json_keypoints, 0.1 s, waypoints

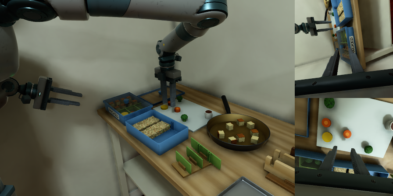R 466 -535 75, 0 0 -100, -75 -66 0, 44. L 375 -139 157, 42 -79 -45, -25 37 -89, 30. Base. Camera -441 -532 512, 91 10 -41, 7 -99 -9
{"right": {"points": [466.2, -535.1, 194.9, 490.6, -513.5, 75.1, 442.3, -556.0, 74.8]}, "left": {"points": [324.8, -43.9, 210.8, 369.1, -129.5, 135.0, 381.5, -148.1, 179.7]}, "base": [0.0, 0.0, 0.000]}

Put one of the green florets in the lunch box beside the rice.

{"right": {"points": [450.6, -551.8, 198.5, 474.6, -530.1, 78.6, 426.4, -572.7, 78.5]}, "left": {"points": [324.7, -43.1, 210.9, 369.3, -128.5, 135.2, 381.3, -147.3, 179.9]}, "base": [-0.1, 0.4, 0.001]}
